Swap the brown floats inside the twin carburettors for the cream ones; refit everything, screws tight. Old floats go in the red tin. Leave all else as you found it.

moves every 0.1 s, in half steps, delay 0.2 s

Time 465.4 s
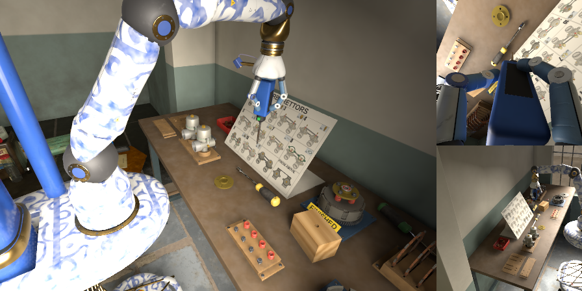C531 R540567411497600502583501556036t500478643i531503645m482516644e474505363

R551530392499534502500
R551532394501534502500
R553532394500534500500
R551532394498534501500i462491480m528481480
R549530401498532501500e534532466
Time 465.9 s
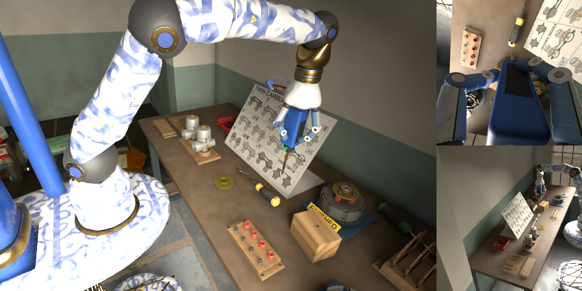C531 R555576381496600503596503526036t500478643i531503645m481516644e481510354

R545526409498528501500e532534466
R536520428498522501500e527532478
R525514449498518499500e519524486
R515508471498510499500
R508502483500504500500
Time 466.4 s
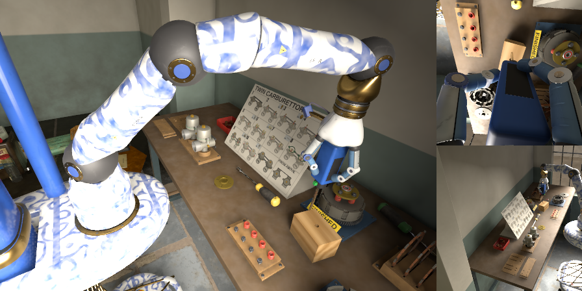C531 R567584357495600503600505500036t500478643i531503645m481516644e489519347

R502498493500502500500
R499498498
R498498501499500498500
hold
hold
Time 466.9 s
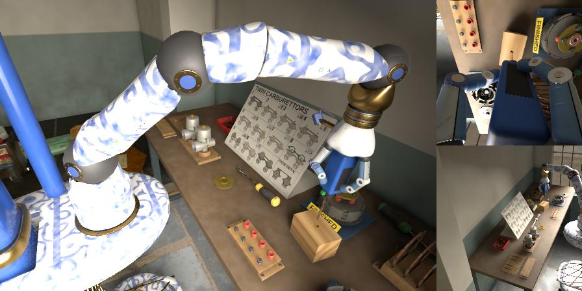C531 R568585354495600503600505497036t500478643i531503645m481516644e490520347

hold
hold
R499508502497496497500
R497524505494492493500
R497538503495492495500
R498548501
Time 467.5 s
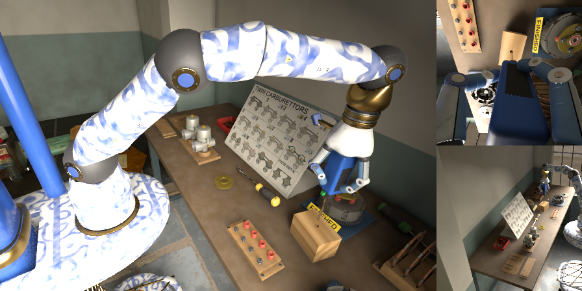C531 R568587354498600501600502499036t500478643i531503645m481516644e488518347

R500554500
R500554500
R498546501499500498500
R498534501
R500516500
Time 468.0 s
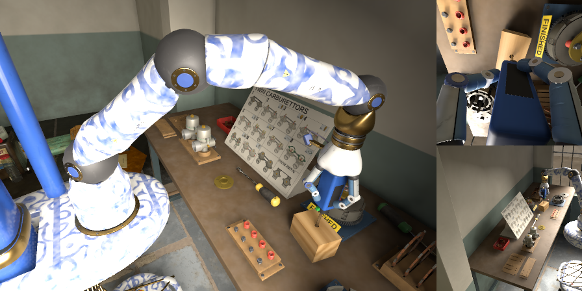C531 R568601355499600499600501501036t500478643i531503645m481515644e490520346

hold
R500498500
Ri461491479m529481479
R500498500500500500500t500514494i471489486m523485486
Rt500505498i489497497m508495496
Rt500499500i500501500m500501500
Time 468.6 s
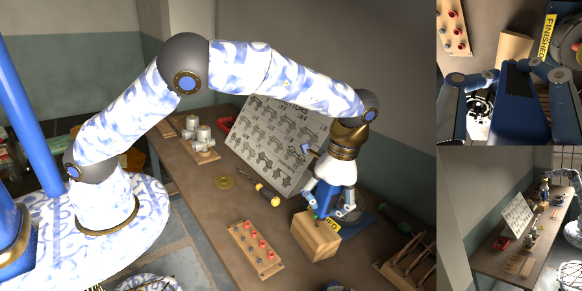C531 R568605355499600499600501501036t500478643i531503645m481515644e490520346

Rt500499500i500501500m499501500
Rt500499500i500501500m499501500
Rt500498500i501501500m499501500
Rt500493501i503505500m494502500
Rt500485502i507512500m486505501
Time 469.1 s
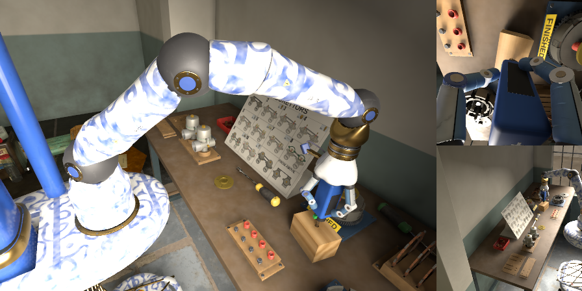C531 R568605355499600499600501501041t500476643i534505645m478517645e490520346

Rt500483503i506515501m484506502
Rt500487502i504512501m488504501
Rt500493501
Ri500503500
R498498501i500502500m499500500
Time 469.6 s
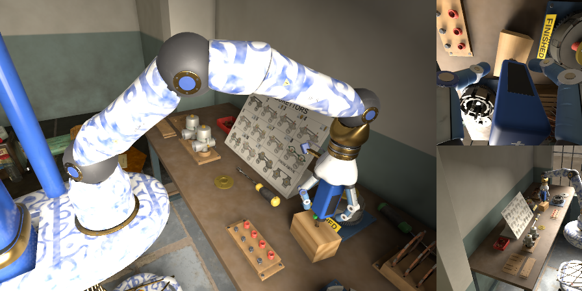C531 R568605355499600499600501501072t500457646i540520646m462523646e490520346

R498482501t500499500
R500460500
R500432500
R498412501
R496400501
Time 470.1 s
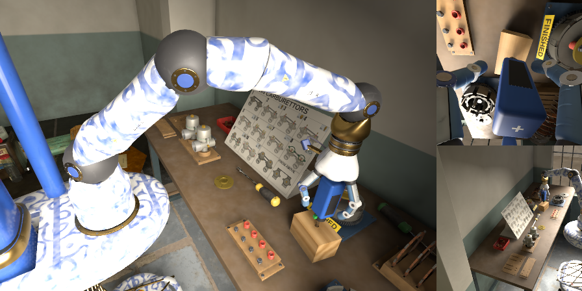C531 R568599355499600499600501501074t500455646i539522647m461523646e488518347

R488398501
R457416504e458464499
R427436506
R414450503
R421462506
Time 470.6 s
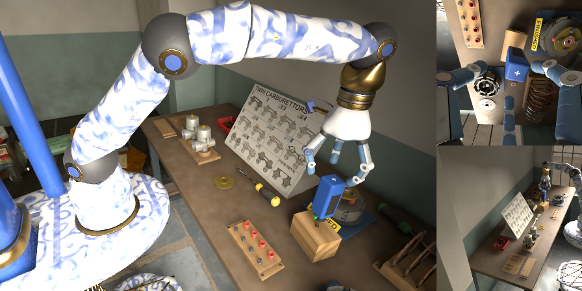C531 R562574355500600499600500501075t500455646i539522647m461523646e478509348

R441476504
R461486503
R482494501
hold
hold
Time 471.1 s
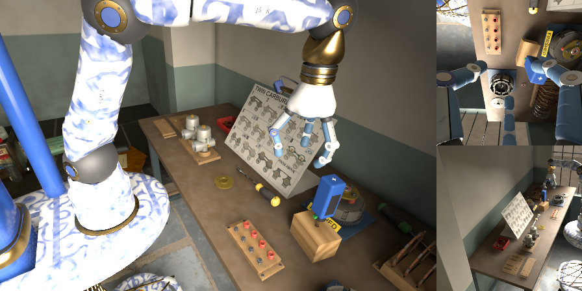C531 R546566356500600499600500501075t500455646i539522647m461523646e464501351

hold
hold
hold
hold
hold
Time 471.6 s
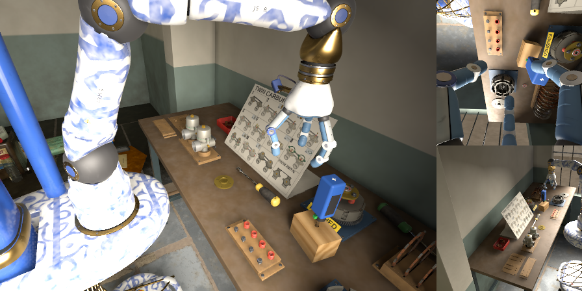C531 R545566356499600499600501501075t500455646i539522647m461523646e464501351

hold
hold
hold
hold
hold
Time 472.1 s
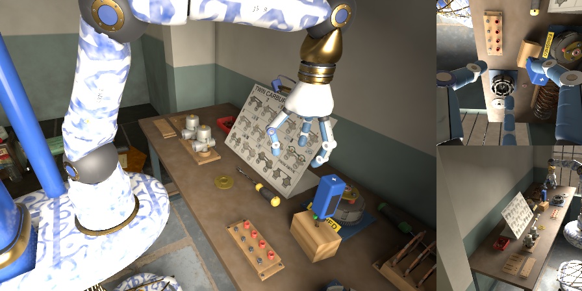C531 R545566356499600499600501501075t500455646i539522647m461523646e464501351

done
